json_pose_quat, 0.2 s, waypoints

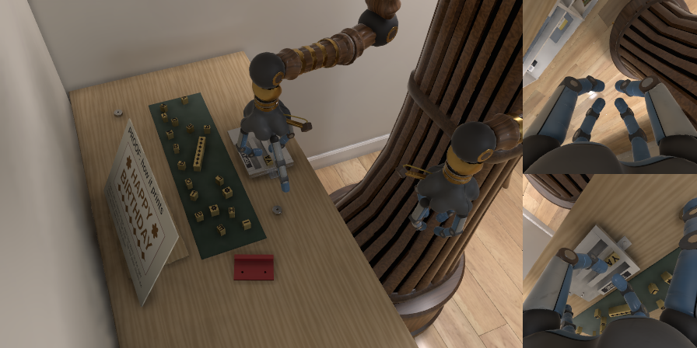R 449 -135 869, 0 0 -100, 100 -6 0, 18, tips 0 -19 163, 141 0 161, 0 18 163, -142 0 161. L 176 241 874, 0 0 -100, -1 -100 0, 34, tips 0 27 179, 27 0 179, 0 -27 178, -27 0 179. Base. Camera 826 638 1844, -27 -57 -78, -91 42 0
{"right": {"position": [0.449, -0.135, 0.869], "rotation": [0.002, 0.730, 0.684, 0.000], "gripper": 0.018, "thumb": [0.000, -0.019, 0.163], "index": [0.141, 0.000, 0.161], "middle": [0.000, 0.018, 0.163], "ring": [-0.142, 0.000, 0.161]}, "left": {"position": [0.176, 0.241, 0.874], "rotation": [0.001, 1.000, -0.004, 0.001], "gripper": 0.034, "thumb": [0.000, 0.027, 0.179], "index": [0.027, 0.000, 0.179], "middle": [0.000, -0.027, 0.178], "ring": [-0.027, 0.000, 0.179]}, "base": [0.000, 0.000, 0.000]}

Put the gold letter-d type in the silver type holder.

{"right": {"position": [0.542, -0.266, 0.879], "rotation": [0.001, 0.726, 0.688, 0.001], "gripper": 0.017, "index": [0.146, 0.000, 0.158], "middle": [0.000, 0.019, 0.164], "ring": [-0.146, 0.000, 0.157]}, "left": {"position": [0.177, 0.240, 0.874], "rotation": [0.000, 1.000, 0.000, 0.000], "index": [0.028, 0.000, 0.179], "middle": [0.000, -0.027, 0.179]}, "base": [0.000, -0.001, 0.000]}
